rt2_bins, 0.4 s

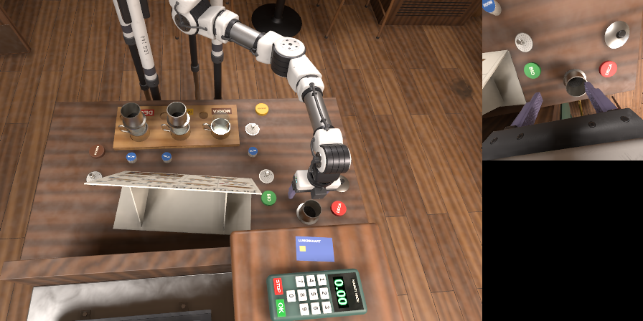R 906 38 130, 0 -1 -100, 42 91 -1, 82. Base. Camera 1060 -339 973, -36 28 -89, 49 87 7

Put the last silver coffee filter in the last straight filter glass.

0 151 140 109 128 128 128 65 128 128 128
